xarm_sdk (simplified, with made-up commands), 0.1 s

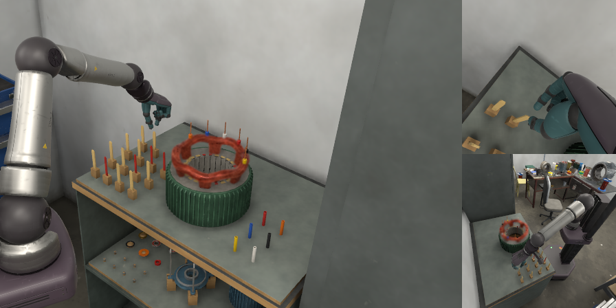R 527 436 141, 0 0 -100, 91 43 0, 4, tips 15 33 125, 16 60 125, 7 44 75, -10 40 66, -22 39 59. Base. Camera 18 -918 951, 43 72 -54, 88 -47 7
arm.set_servo_cartesian([526.6, 436.2, 141.5, -180.0, -0.1, 115.2])
arm.set_gripper_position(35)
arm.move_thumb(15.1, 33.1, 124.6)
arm.move_index(15.8, 60.0, 125.4)
arm.move_middle(6.6, 43.9, 74.7)
arm.move_ring(-9.9, 40.5, 66.2)
arm.move_little(-21.6, 39.0, 59.4)
base.move(0.0, 0.0, 0.0)

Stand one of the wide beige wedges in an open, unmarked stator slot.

arm.set_servo_cartesian([526.1, 435.6, 136.8, -180.0, -0.1, 115.1])
arm.set_gripper_position(40)
arm.move_thumb(15.1, 32.9, 124.6)
arm.move_index(15.7, 60.4, 125.4)
arm.move_middle(6.4, 43.8, 74.0)
arm.move_ring(-10.0, 40.6, 66.2)
arm.move_little(-21.0, 38.3, 59.7)
